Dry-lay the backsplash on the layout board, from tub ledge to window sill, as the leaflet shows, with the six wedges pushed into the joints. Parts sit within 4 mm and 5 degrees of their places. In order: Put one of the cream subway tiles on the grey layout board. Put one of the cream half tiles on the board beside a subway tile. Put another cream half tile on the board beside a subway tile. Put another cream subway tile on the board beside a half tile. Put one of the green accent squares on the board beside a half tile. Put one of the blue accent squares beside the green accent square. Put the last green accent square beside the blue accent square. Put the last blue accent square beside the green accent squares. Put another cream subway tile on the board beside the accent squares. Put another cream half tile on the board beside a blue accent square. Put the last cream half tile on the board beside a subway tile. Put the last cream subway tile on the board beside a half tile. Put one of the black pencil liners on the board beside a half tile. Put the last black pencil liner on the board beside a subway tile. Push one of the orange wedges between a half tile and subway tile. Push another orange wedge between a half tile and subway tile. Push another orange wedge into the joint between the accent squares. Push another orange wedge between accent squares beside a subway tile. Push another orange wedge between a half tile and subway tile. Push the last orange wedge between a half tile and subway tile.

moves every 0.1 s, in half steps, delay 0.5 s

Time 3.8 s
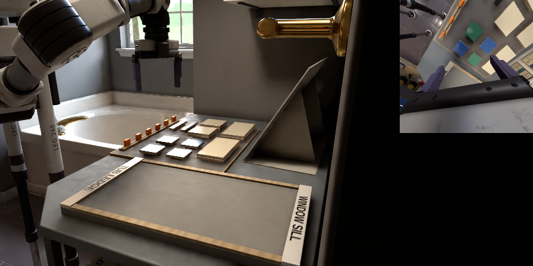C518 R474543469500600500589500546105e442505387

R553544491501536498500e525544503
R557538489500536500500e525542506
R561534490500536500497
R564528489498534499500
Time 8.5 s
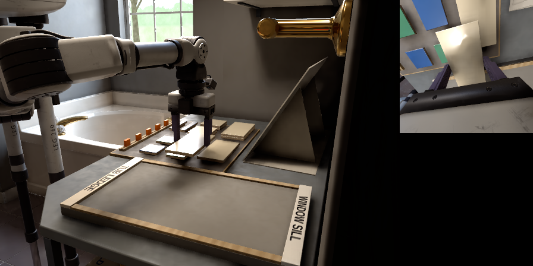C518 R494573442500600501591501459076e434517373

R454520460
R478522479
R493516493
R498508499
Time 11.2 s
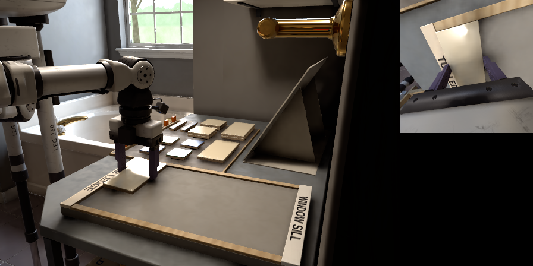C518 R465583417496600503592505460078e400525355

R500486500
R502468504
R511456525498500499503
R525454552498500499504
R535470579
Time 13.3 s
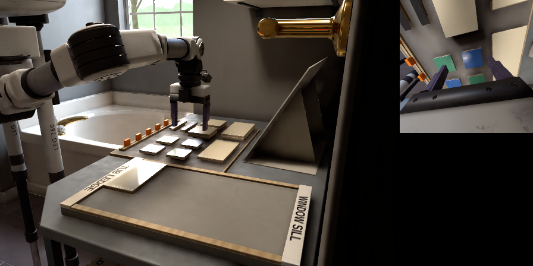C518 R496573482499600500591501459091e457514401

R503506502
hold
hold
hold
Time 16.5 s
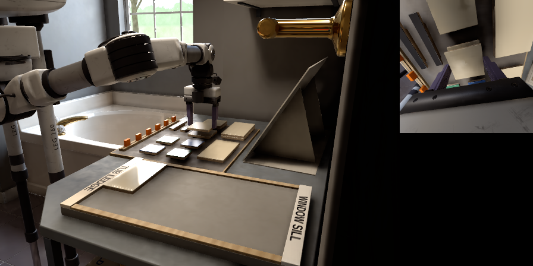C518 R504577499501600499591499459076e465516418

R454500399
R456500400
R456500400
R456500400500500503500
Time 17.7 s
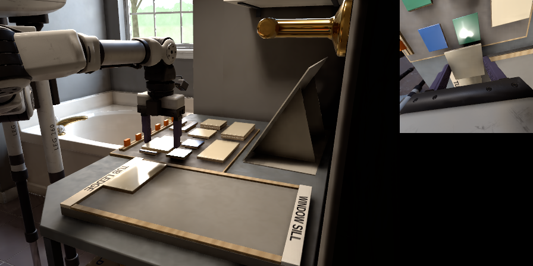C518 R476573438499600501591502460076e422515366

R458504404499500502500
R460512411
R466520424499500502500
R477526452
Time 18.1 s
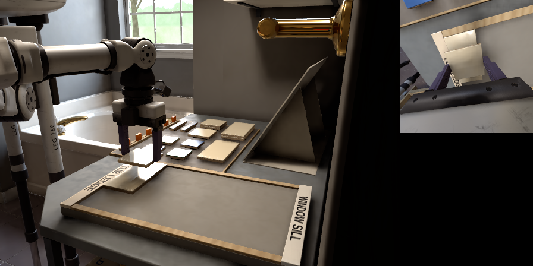C518 R466574417498600502591503460076e400520357

R492526477
R497516493
R498506499
R500502500
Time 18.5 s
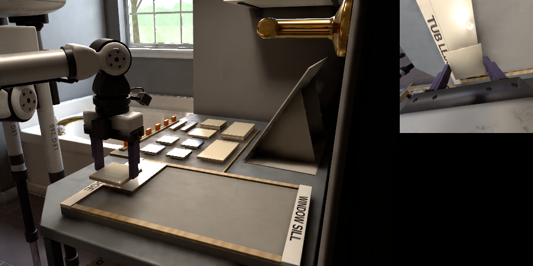C518 R457575397497600502591504460076e379525354

hold
hold
hold
hold
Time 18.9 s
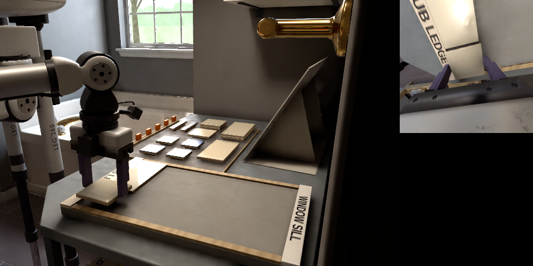C518 R453580390496600501591504460076e373528353

R502502501
R502506501
R502508501499500502500
R500510500
R500510500
R499510502
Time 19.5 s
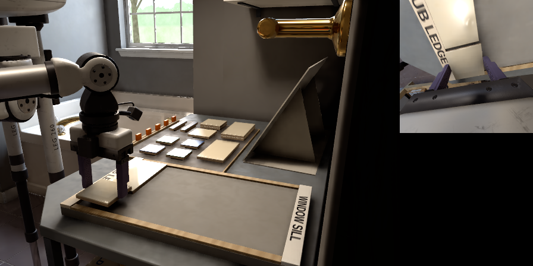C518 R453580390496600501591504460076e373529353

R499506502
R497504500
R497504500500500500510
R500502500500500500507
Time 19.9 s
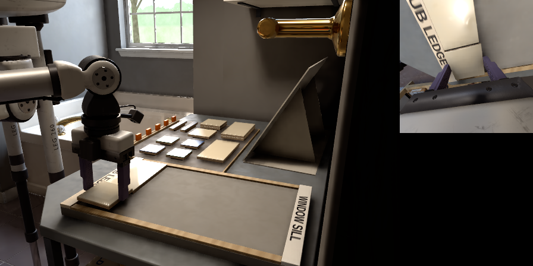C518 R454582390495600501591505460076e374529353

hold
hold
hold
hold
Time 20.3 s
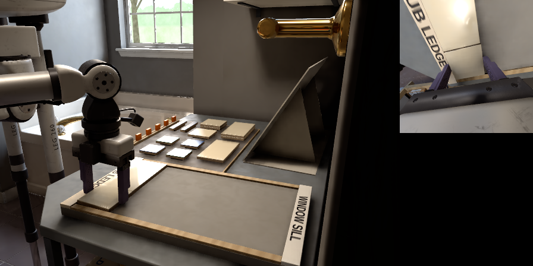C518 R453583390495600501591505460076e374530353

hold
hold
hold
hold
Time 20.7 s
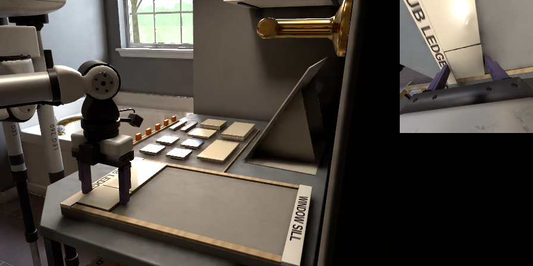C518 R453584390496600501591504460086e373530353

R500486500
R500470503500500500503
R508456523
R521452547
R532468572
R540486589
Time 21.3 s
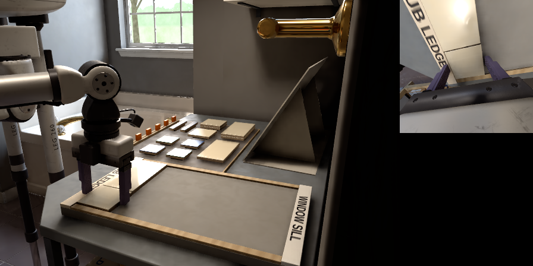C518 R453583390495600501591505460083e374530353

R543496599501500498500
R546500601
R544500600
R544500600501500498503e605484535
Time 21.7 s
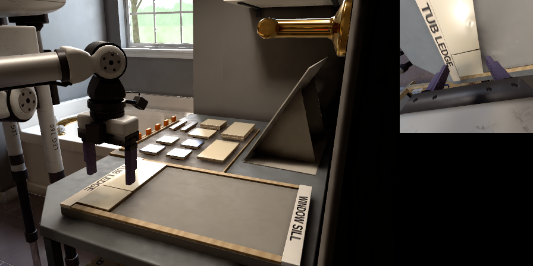C518 R456574397496600501591504460086e378525354

R544500600e605488542
R546500601e603488548
R546500601
R544500600500500497500
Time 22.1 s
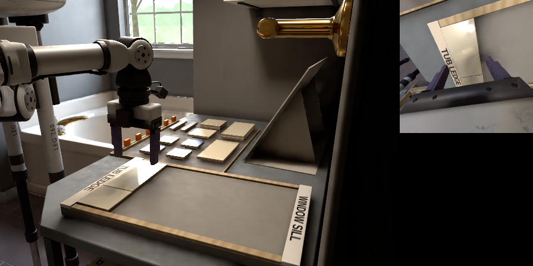C518 R466573418496600501591504460086e398519357

R544502600
R544500600
R546500601
R546500601501500498503
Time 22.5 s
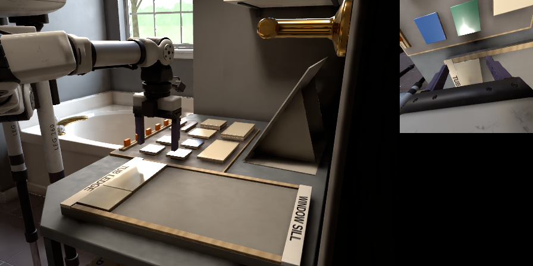C518 R476573440497600501591503460089e421516365

R544500600
R544500600
R546500601500500497500
R546502601
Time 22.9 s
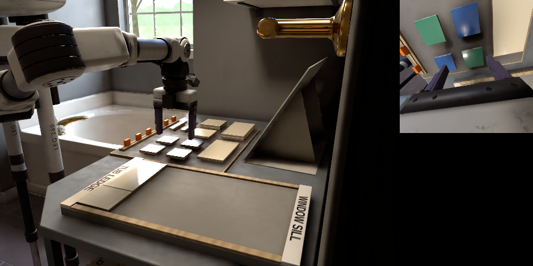C518 R486573461498600500591502459089e441513380

R544502600
R546502598
R547502600501500498503
R546502598
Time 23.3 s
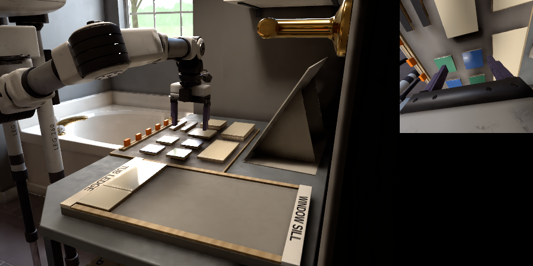C518 R496573483498600500591502459092e455513399

R542506593500500497500
R538512581
R528516557
R517518532
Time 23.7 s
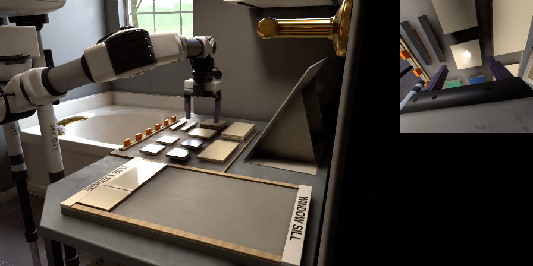C518 R506573504499600500591501459092e465515421

R507512510
R503506502
hold
hold
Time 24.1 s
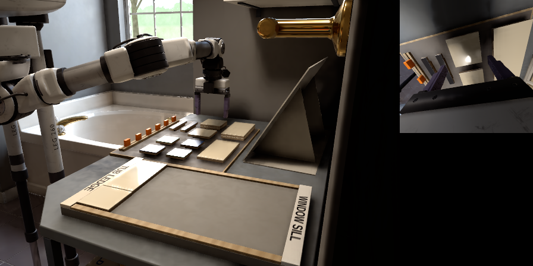C518 R514575523500600500591500459095e469519443

hold
hold
hold
R500508500
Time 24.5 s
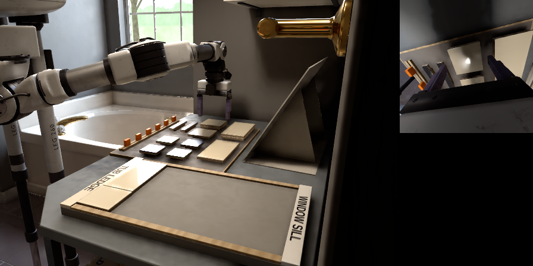C518 R516577525501600500591499459095e469521448

R500516500
R500522500
R498520499500502500486
R498516499
R500510500
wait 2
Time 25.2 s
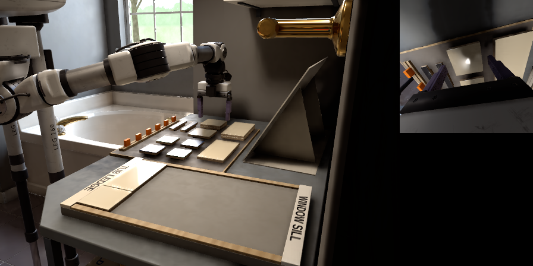C518 R516578525501600500591499459095e469522448

R500500500500498500460
R500500500500500500460
R500500500500500500490
R500500500500500500490
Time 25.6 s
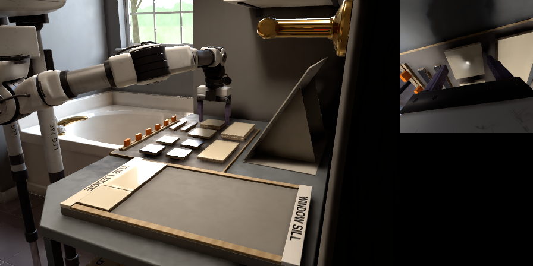C518 R516582525501600500591499458084e470523448

R500500500500500500490
hold
hold
hold
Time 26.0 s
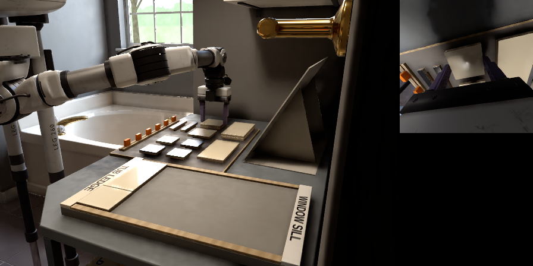C518 R516582525501600500591499459076e470523448

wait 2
R500486500
R499470494
R494458471
R486458444
R478472416502500501500
R474488401
R473496393500500503500
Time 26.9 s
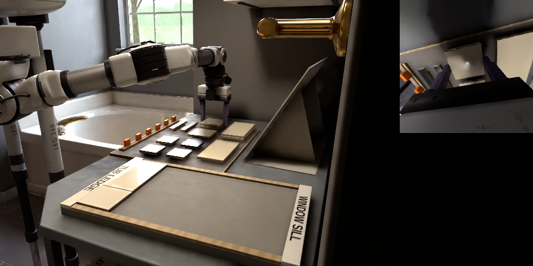C518 R516580525501600500591499459076e470523448

R473498393
R472498394500500503500
R472498394
R473498393499498504500
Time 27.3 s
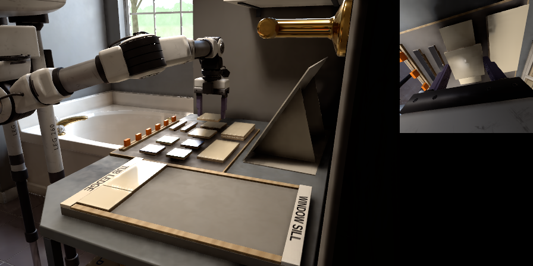C518 R511573509501600501591499459076e467517430

R473500393
R472500394500500503500
R473500393500500503500
R473500393500500503500
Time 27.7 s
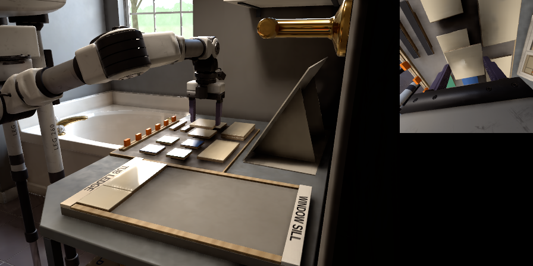C518 R506573489500600501591501459076e463515413

R472500394500500503500
R474498395500500503500
R474498395
R474502395500500503500
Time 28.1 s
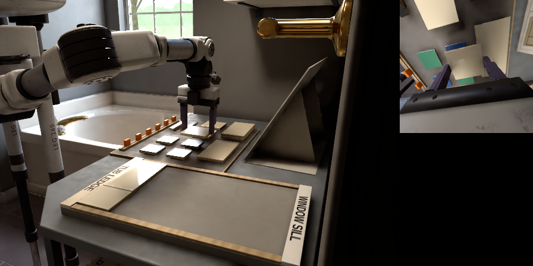C518 R500573467498600501591502459076e452514394

R472504397
R475510404
R480520417499500502500
R488526448
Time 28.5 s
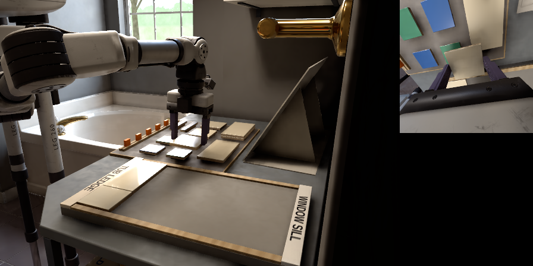C518 R494573444496600502591504459076e438515377

R495526477
R497516493
R500508497
R500502500
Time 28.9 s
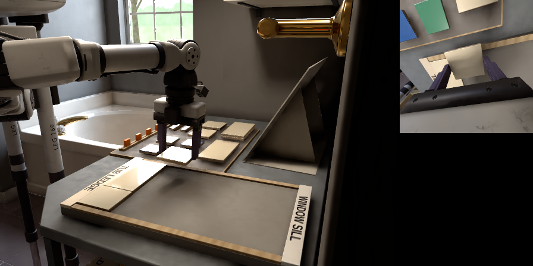C518 R488575423495600502591505459076e422518365

hold
hold
hold
hold
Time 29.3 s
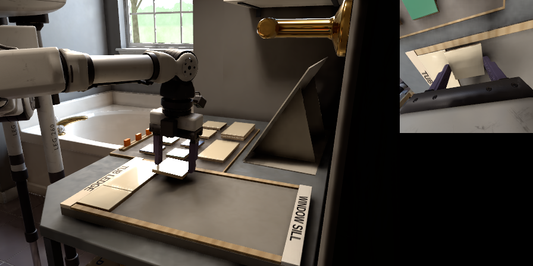C518 R487579417494600502591506460076e418520362

R500502500
R500506500
R500508500502500501500
R502510501
R500510503
R499508502
R499506502
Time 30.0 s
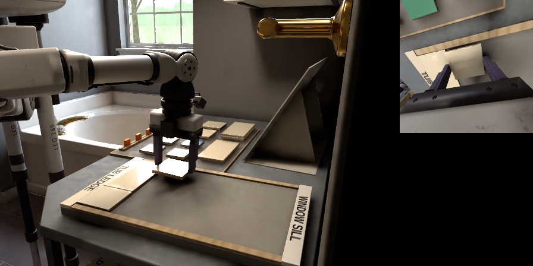C518 R487580417494600502591506459076e418521362

R500506500
R502504501500500500510
R502502501500500500507
hold
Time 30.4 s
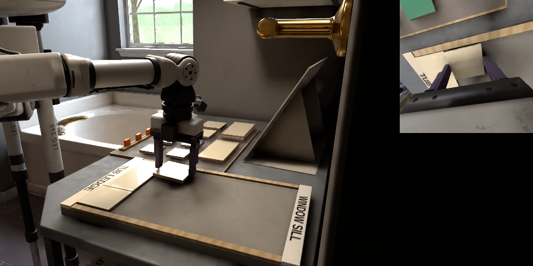C518 R487582418494600502591507459076e418522362

hold
hold
R500500500
hold
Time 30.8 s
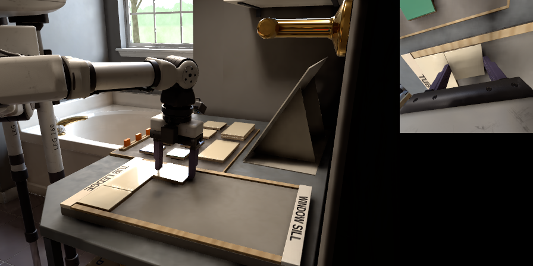C518 R487583418494600502591506459076e418522362

hold
hold
R500486500
R500470503500500500503
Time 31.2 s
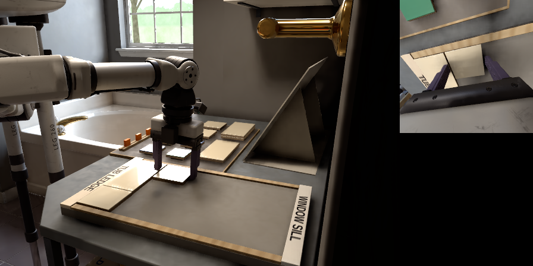C518 R487583418494600502591507459083e419522362

R511456520
R525454545498500499500
R538468571
R546486587
R552498593500500497500
R553500594500500497503
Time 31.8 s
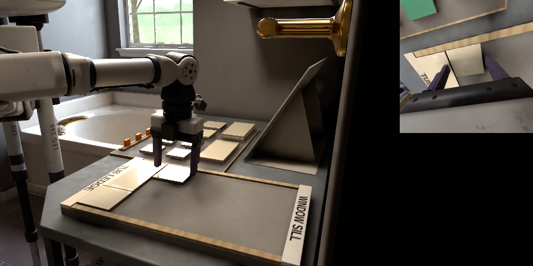C518 R487580418494600502591506459083e418521362

R552500596500500497500
R552500596
R552502596500500497500
R552502596
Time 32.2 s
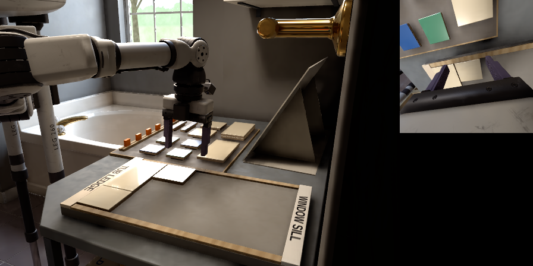C518 R494573432494600502591506459086e430517371

R552502596500500497500
R553502594500500497503
R553502594501500496500
R555502595501500496505
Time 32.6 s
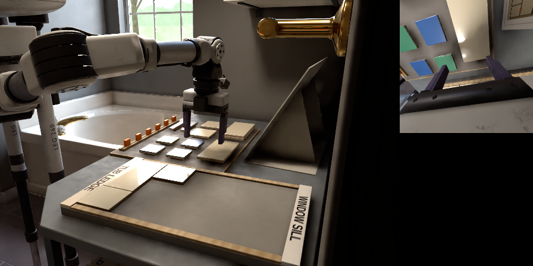C518 R506573452496600501591504459089e447516385

R554502597
R551504595500502497500
R548506588
R544510576500500497500
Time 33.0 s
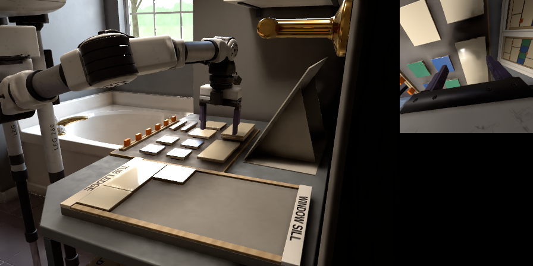C518 R517573472497600500591503459089e460517404

R533514553
R518518530500500497500
R507514510
R503506502
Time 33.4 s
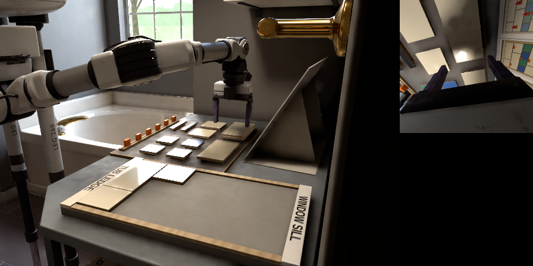C518 R529573493499600500591501459094e468520427

hold
hold
hold
hold
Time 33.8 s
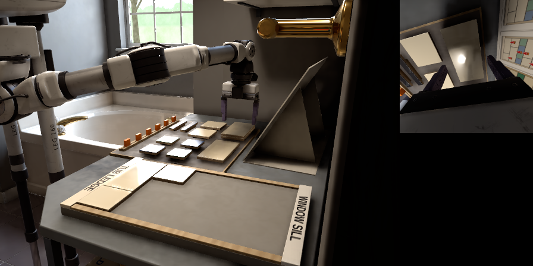C518 R536576505500600500591500459094e470524443

hold
R500508500
R500516500
R500522500
R498522499500500500487
R498516499
R500508500
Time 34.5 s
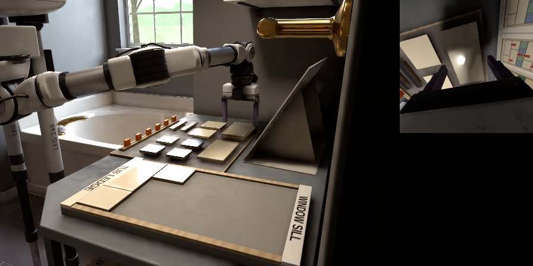C518 R536577505501600500591499459094e470524443

hold
R499500502500500500460
R500500500500500500460
R500500500500500500490
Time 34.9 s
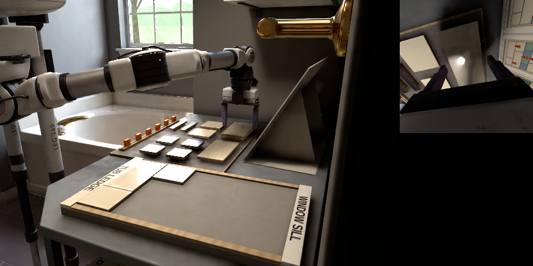C518 R536581505501600500591499459094e471526443

R500500500500500500490
R500500500500500500490
hold
hold
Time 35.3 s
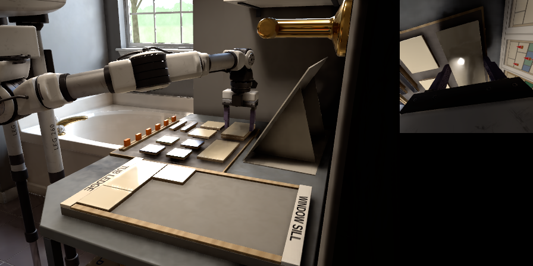C518 R536582505501600500591499459076e471527442

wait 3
R500486500
R498470496
R484458471
R468458441
R458472414502500501500
R450488401
R446496396500500503500
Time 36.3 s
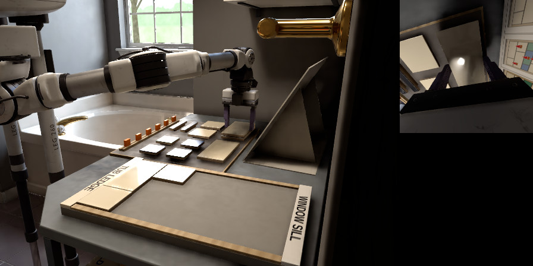C518 R536580505501600500591499459076e471526443

R445496397
R447496399500500503500
R446498396
R446498396500498503500
